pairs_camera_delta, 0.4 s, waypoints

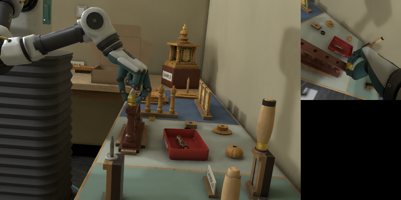R -50 -8 796, -6 97 23, 99 8 -8, 20, tips 15 28 124, 23 63 125, 6 64 125, -10 43 56, -22 42 51. Base. Camera 1117, 7 -97 -23

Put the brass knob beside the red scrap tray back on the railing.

position x=+0 y=+2 z=+1 rotation rx=+0.2 ry=-0.9 rz=+0.0 grip=-15 thumb thumb_x=+1 thumb_y=+14 thumb_z=-4 index index_x=-1 index_y=-7 index_z=-2 middle middle_x=+0 middle_y=-8 middle_z=-3 ring ring_x=+0 ring_y=+0 ring_z=+0 little little_x=+0 little_y=+0 little_z=+0 | base forward=+0 left=+0 turn_left=+0.0
